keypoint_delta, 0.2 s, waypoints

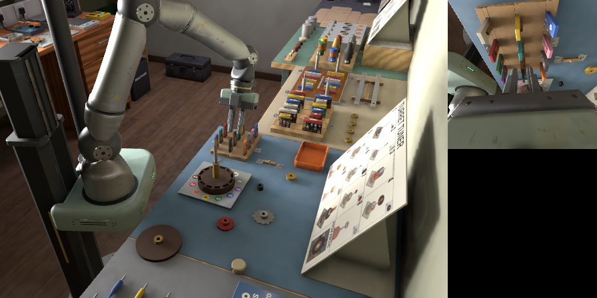R 30 629 1024, -14 93 -35, 93 0 -38, 18. Base. Camera 703, 0 57 82, 100 1 0

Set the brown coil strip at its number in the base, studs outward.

R500507500500500500500500500 B500500500
